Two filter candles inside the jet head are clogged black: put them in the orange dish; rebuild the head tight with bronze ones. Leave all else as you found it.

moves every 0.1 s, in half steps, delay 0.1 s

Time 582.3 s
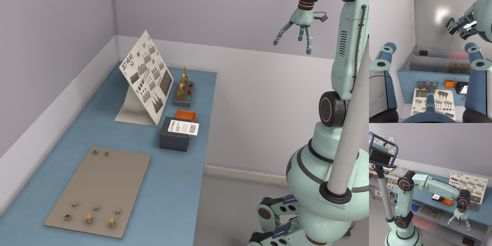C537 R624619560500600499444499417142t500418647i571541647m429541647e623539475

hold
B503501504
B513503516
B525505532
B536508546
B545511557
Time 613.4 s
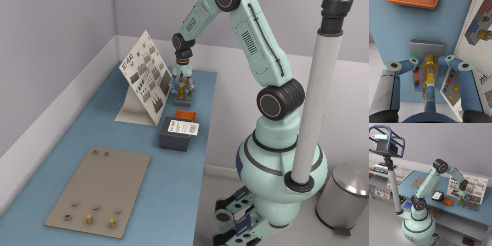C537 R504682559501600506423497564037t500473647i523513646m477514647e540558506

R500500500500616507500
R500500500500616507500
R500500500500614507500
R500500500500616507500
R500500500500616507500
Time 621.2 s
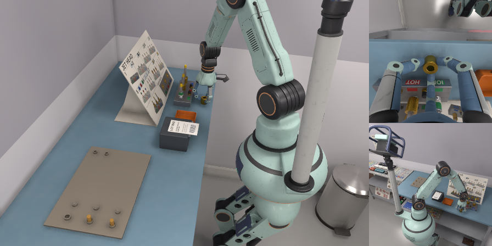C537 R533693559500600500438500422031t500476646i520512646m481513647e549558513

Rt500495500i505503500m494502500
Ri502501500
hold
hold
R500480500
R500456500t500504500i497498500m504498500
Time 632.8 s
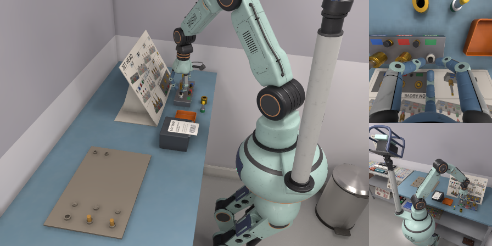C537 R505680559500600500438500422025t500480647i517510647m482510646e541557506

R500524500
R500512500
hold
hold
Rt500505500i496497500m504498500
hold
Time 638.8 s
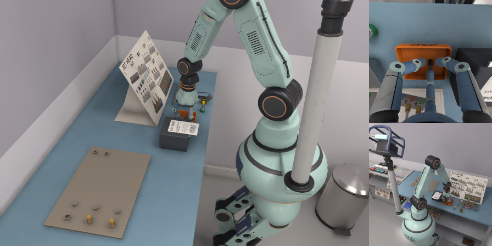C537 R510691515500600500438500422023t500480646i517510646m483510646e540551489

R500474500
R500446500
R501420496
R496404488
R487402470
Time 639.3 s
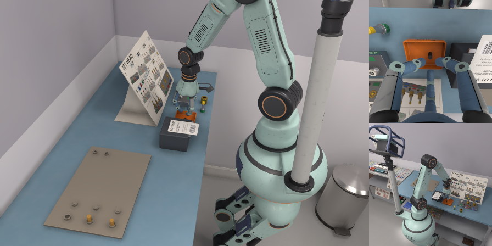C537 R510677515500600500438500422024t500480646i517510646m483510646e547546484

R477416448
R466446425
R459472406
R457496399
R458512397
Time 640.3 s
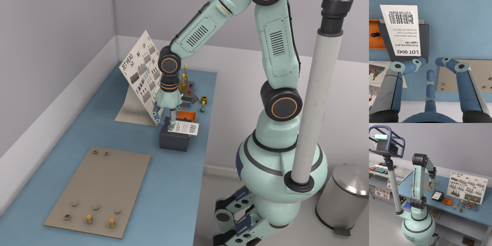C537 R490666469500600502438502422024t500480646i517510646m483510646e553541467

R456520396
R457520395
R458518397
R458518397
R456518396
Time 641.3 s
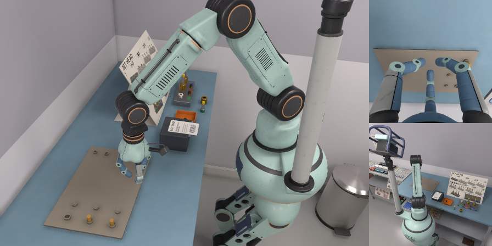C537 R467675413501600501438501422024t500480646i517510646m483510646e528557445

R458520400
R458524400
R461526407
R472528431
R483528457
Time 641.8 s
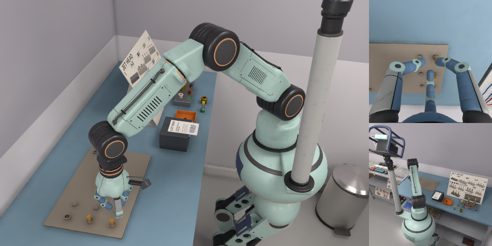C537 R456681387501600501438501422024t500480646i517510646m483510646e518573430

R493518481
R499506494
hold
hold
hold
hold
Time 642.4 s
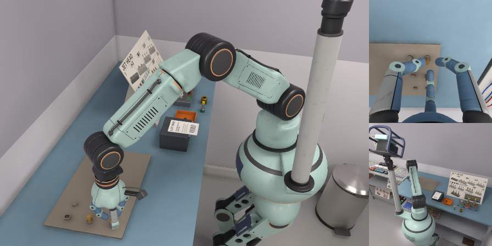C537 R454684383500600501438500422024t500480646i517510646m483510646e516578426

hold
R494506508
R492514516
R494522513
R496524507
R499522502
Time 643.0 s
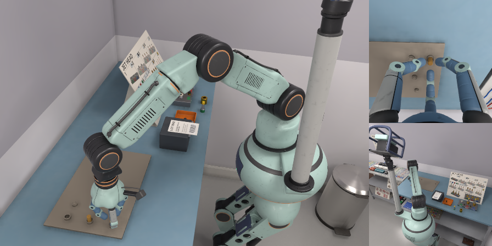C537 R453687385500600501438500422024t500480646i517510646m483510646e515579427

R500516500
R500508500
hold
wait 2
Rt500504500i496498500m504498500
hold
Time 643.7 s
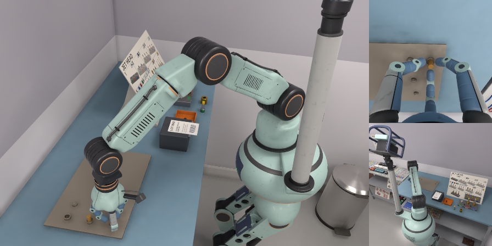C537 R453690386500600501438500422024t500480646i517510646m483510646e514581426

Rt500504500i496497500
Rt500504500i496497500m504498500
Rt500504500i496497500m504498500
Rt500504500i496498500
Rt500504500i495498500m504498500
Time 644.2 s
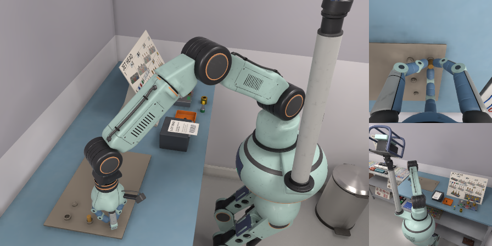C537 R453690386500600501438500422011t500486646i512507647m488507646e514581426

Rt500501500i497499499m502499499
Rt500504498i494496496m506497497
hold
hold
Rt500503498i495497497m505497497
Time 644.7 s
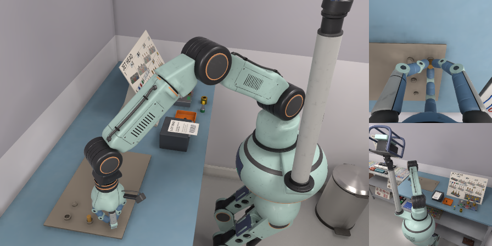C537 R453690386500600501438500422008t500488647i510506647m489506647e514581426

hold
hold
R500486500
R500474500
R501472503
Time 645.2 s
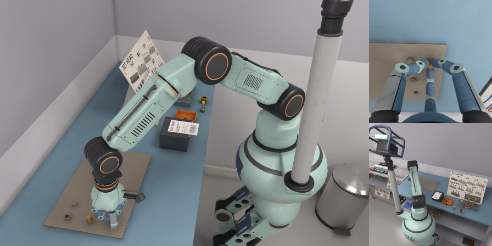C537 R453689386500600501438500422008t500487646i510506646m489506646e514580426

R499474509
R494468534
R491466564
R487474588
R484484600
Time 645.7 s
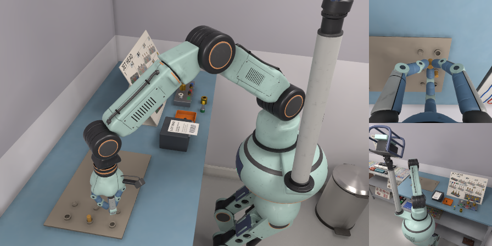C537 R452682391500600501438500422008t500487646i510506646m489506646e516574432

R484492604
R486494604
R487496607
R487496607
R494496607
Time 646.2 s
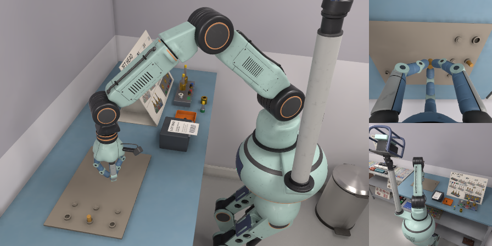C537 R448678421500600500438500422008t500487646i510506646m489506646e516568446

R502496605
R512496604
R520496604
R529496601
R537496599
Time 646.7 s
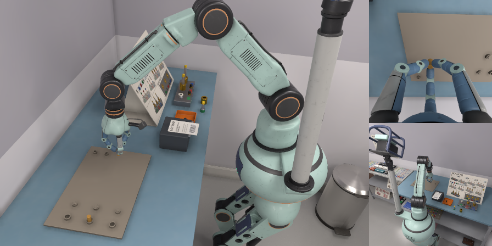C537 R450677451500600500438500422008t500487646i510506646m489506646e519563460

R544494596
R548496594
R548496594
R548496594
R551496594
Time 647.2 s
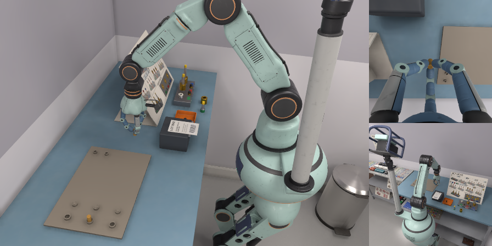C537 R462676477500600500438500422008t500487646i510506646m489506646e526556471

R551496594
R549496593
R550496595
R550496595503500499500
R550496595
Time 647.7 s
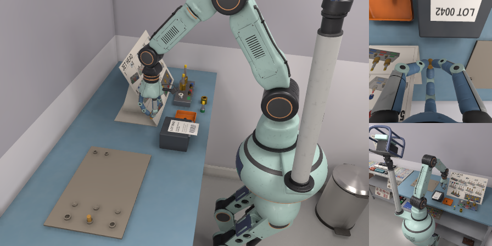C537 R475675503500600499438499422008t500487646i510505646m489506646e534552481

R551496594t500504498i496498498
R551496594
R549498593
R548498594
R548498594
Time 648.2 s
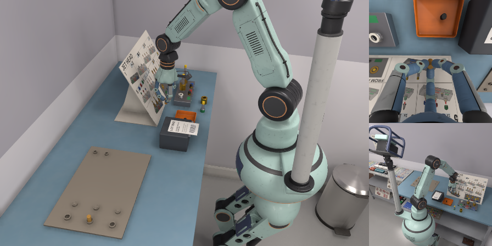C537 R489674529500600500438499422008t500488646i510506646m489506646e539552490

R549498593
R550506591
R545514585
R531524562
R517528533
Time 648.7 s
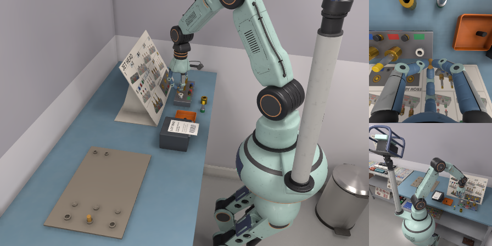C537 R502675554500600499438499422008t500488646i510506646m489506646e542555503

R507518514
R502506504
hold
hold
hold
hold
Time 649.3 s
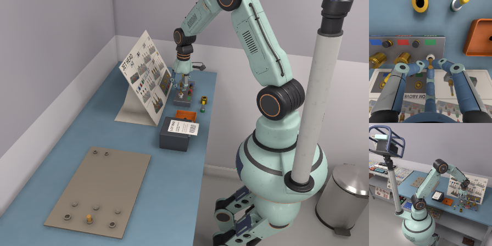C537 R505679559500600500438500422008t500488646i510506646m489506646e541558506

hold
R500502500
R499506502
R499508502
R499510502
R500510500
R500508500
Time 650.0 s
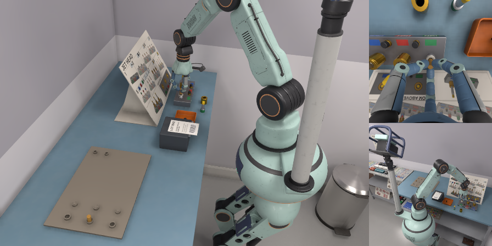C537 R504681559500600500438500422008t500488646i510506646m489506646e540558507

R500506500
R500506500
hold
hold
hold
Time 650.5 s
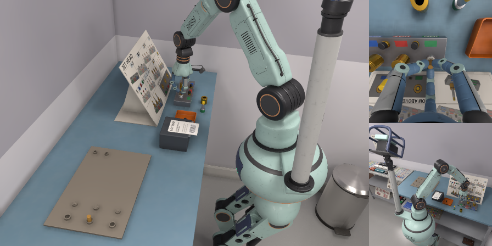C537 R504682559500600500438500422008t500488646i510506646m489506646e540559508

R500504500
R500508500
R500510500
R500508500
hold
hold
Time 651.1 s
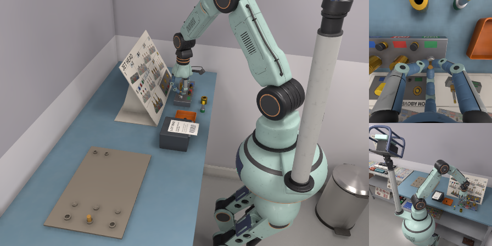C537 R505684559500600500438500422008t500488646i510506646m489506646e539560509

R500500500
hold
Rt500503499i497498499m504498498
Rt500501500i499499500m501499500
Rt500499500i501501500m499501500
Rt500497500i503502500m497502500
Rt500495500i505503500m496503500
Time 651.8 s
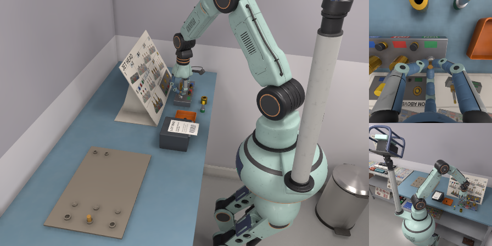C537 R505684559500600500438500422010t500487646i511506647m488507647e539560509

Rt500494500i506504500m495503500
hold
hold
hold
hold
R500486500
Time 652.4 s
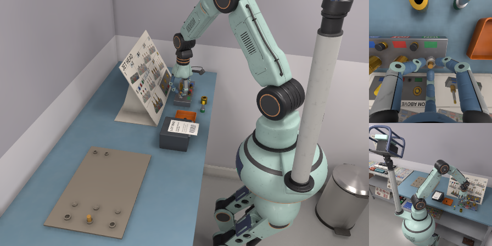C537 R505684559500600500438500422023t500480646i517510647m483510647e539560509

R501472498t500494500i505503500m494503500
R502468497
R508472496
R525474483
R547476466
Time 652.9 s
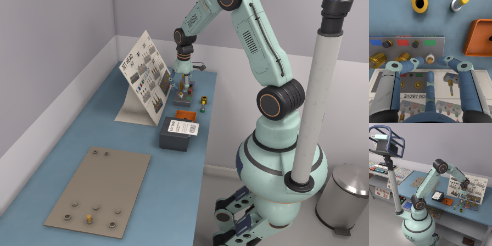C537 R505679559500600500438500422033t500475646i521512647m479512647e542557506

R564490454
R571510451
R569522450
R564524454
R549518466
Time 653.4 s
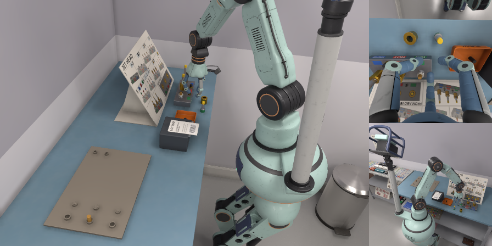C537 R522678547499600500438500422036t500474646i522513647m477513647e550549498

R533512476
R515506488
hold
hold
R500502500
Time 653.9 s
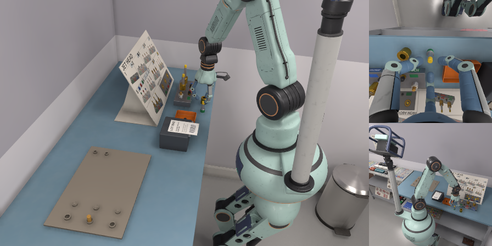C537 R530680541500600500438500422036t500474646i522513647m477513647e553547496

hold
R500500500
hold
hold
R502516501
R504534501
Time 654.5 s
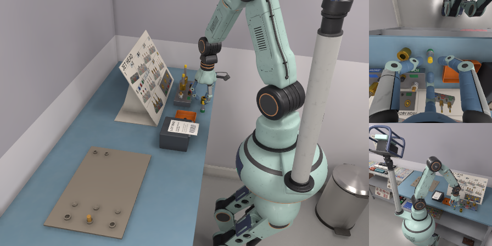C537 R530680541500600500438500422036t500474646i522513647m477513647e553547496

R503548499
R500554500
R500544500
R500530500
R500520500
